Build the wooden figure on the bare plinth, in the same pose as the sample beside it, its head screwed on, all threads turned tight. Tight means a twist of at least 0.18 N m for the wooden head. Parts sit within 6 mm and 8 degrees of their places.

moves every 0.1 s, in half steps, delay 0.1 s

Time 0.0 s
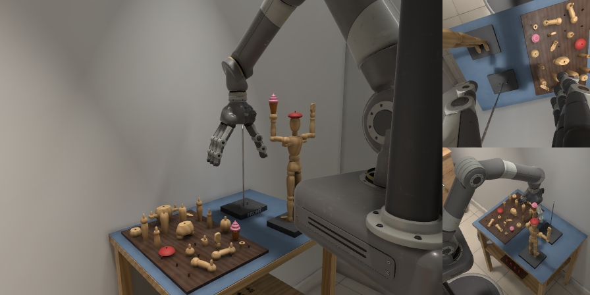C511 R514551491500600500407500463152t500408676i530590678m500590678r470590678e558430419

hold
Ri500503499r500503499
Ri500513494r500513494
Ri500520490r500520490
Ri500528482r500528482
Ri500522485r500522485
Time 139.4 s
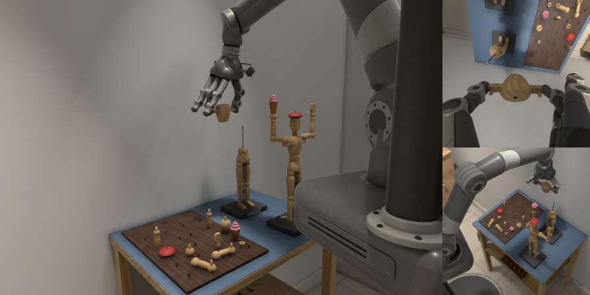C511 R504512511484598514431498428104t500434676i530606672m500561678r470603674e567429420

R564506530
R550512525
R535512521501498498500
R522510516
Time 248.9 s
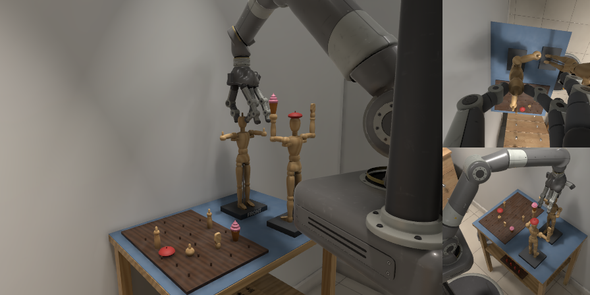C511 R519521520500600500568500426026t500474676i530595676m500524677r470595676e542440425

R504508500501518498500
R503508499501532498500
R503508499500538500500
R504508500498536499500
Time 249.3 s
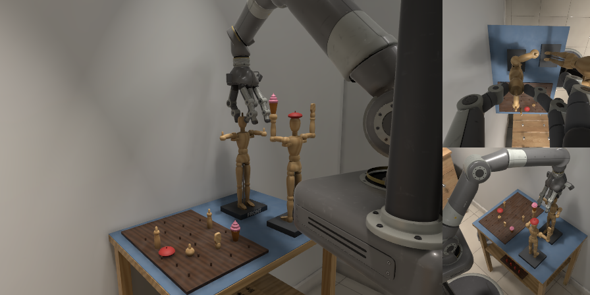C511 R519521520500600500559500419026t500474676i530595676m500524677r470595676e541440424

R504508500498522499500
hold
hold
Rt500518494m500476491
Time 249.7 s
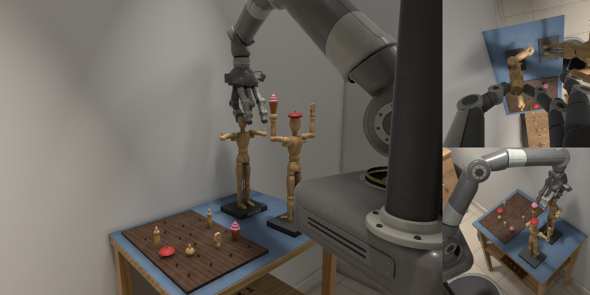C511 R519521520500600500545500411026t500474676i530595676m500524677r470595676e540440424

Rt500506498m500492498
Rt500499500m500501500
Rt500498500m500502500
R503508499t500497500m500503500
Rt500497500m500504500
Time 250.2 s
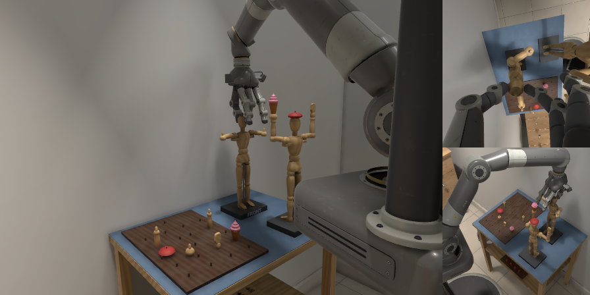C511 R519522520500600500544500410031t500471676i530595676m500526677r470595676e540440424

Rt500493499i500514493m500508500r500514492
Rt500493499i500520489m500505501r500517491
Ri500522486r500520488
Rt500498500i500516489r500516489
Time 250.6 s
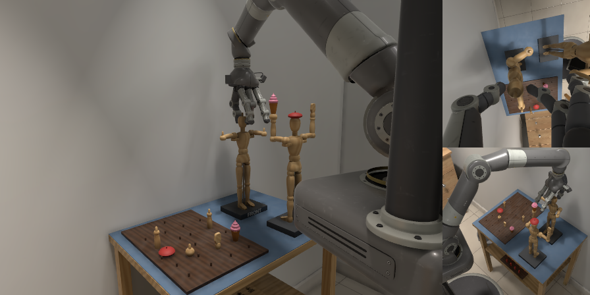C511 R519523520500600500544500410044t500465676i530609669m500532678r470608669e540440424

R496498499t500501500i500511491r500513490
R484496492499498502500i500507494
R468496482499494502500i500503497r500505496
R448500468499488504500i500503497
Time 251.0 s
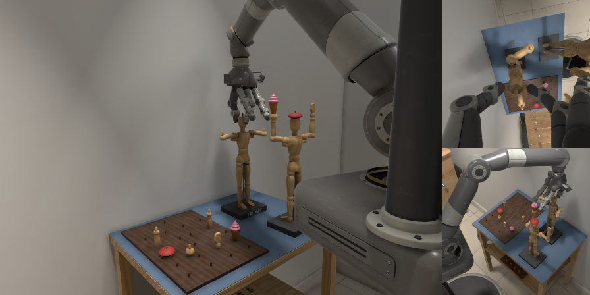C511 R517522518499600499545500411044t500465676i530620661m500532678r470624658e540440424

R432506454496482505500i500503497
R426514441493476506500i500503497
R422520433493470506500i500503497
R424522429493468508500i500506494
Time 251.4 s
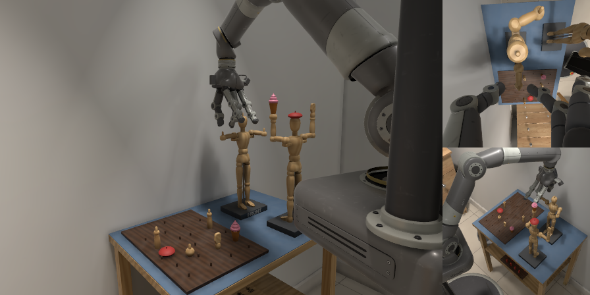C511 R502524507496600496559499419044t500465676i530618663m500532678r470624657e537438419

R424524429491466507500
R429528431489464507500
R434532435489464507500
R440536437489464507500
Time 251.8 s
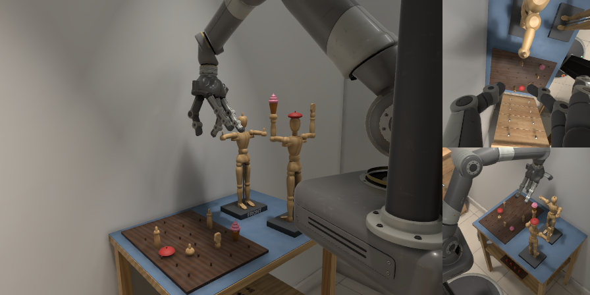C511 R486530492493599488578497437044t500465676i530619662m500532678r470624657e534437415

R441542440487466506500e486514510
R444548443488466504500e482520515
R447552446488464504500
R450558445488464504500
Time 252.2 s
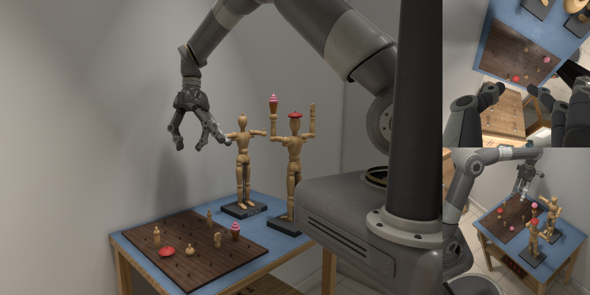C511 R473540479495597477592496461044t500465676i530619662m500532678r470624657e531441416

R453564449489466502500
R458572451489466502500
R460578451487464501500
R462584452487466500500
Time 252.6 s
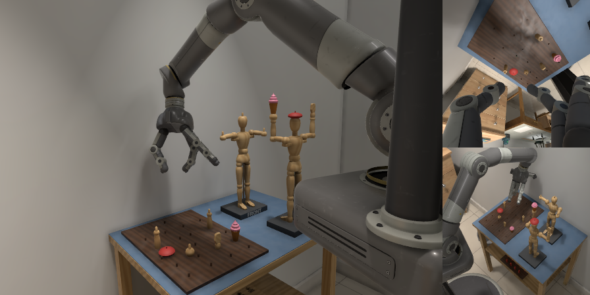C511 R463554467501595468599495488044t500465676i530619662m500532678r470624657e523449420

R463590455490468498500
R467588458492472499500
R471580462494476500500
R477568470494480500500
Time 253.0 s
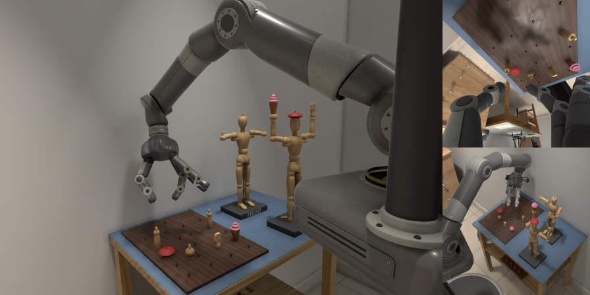C511 R456574457511592462599493512044t500465676i530619662m500532678r470624657e513463424

R480556473496486500500
R484542479497492501500
R488528485498494499500
R493514491
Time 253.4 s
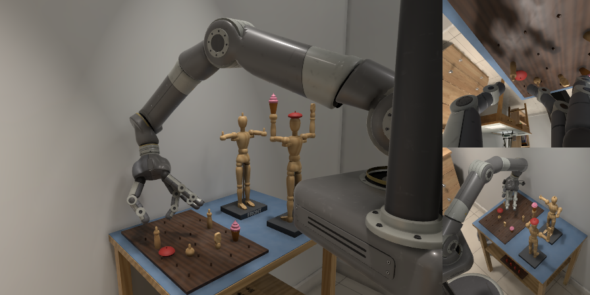C511 R452585452515590460597494522044t500465676i530619662m500532678r470624657e507473424

R496506494
hold
hold
hold
